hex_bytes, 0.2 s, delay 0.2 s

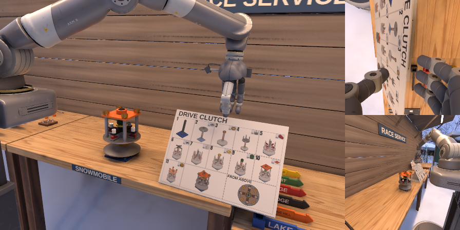R 217 196 822, 0 100 -1, 42 1 91, 49, tips 0 -38 175, 30 35 178, 0 35 178, -30 35 178. Base. Camera 496, 1 27 96, 100 -5 0

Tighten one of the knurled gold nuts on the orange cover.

7FE8078B17EC7ED800BBC800800800800800800800800800800800800800800800
